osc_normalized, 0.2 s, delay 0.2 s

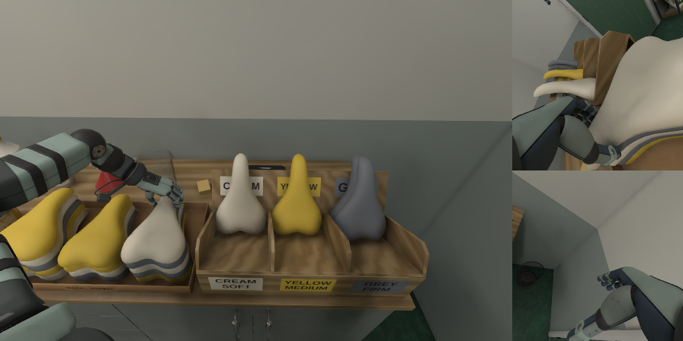R 446 -410 1341, 1 -1 -100, 91 -42 1, 81, tips 13 -10 103, 18 89 104, 3 90 105, -11 90 102. L 440 447 1028, 9 1 -100, -37 93 -2, 51, tips 13 -5 104, 17 -69 105, 4 -68 105, -10 -67 102. Base. Head 23 41. Camera 131 35 1549, 69 29 -66, 39 -92 0

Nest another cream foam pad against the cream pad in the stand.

[0.000, 0.000, 0.000, 0.000, 0.000, 0.000, -1.00, 0.000, 0.000, 0.000, 0.000, 0.000, 0.000, 0.000, 0.000, 0.000, 0.000, 0.000, 0.000, 0.003, 0.002, 0.000, 0.000, 0.000, 0.000, 0.18, 0.006, -0.106, -0.012, 0.002, 0.054, -0.006, 0.000, 0.009, -0.005, 0.000, 0.007, 0.000, 0.000, 0.000, 0.000, 0.000, 0.000]
